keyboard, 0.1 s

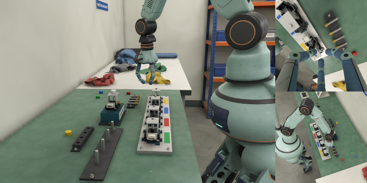R 47 256 1096, 4 100 3, -40 -2 92, 27, tips 0 -22 146, 19 11 146, -18 11 146. Base. Camera 364, 0 27 96, 100 2 0

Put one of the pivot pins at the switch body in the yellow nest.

> a11 f7 s2 e10 x9 thumb 0 4 -1 index -5 -3 -2 middle 5 -3 -2
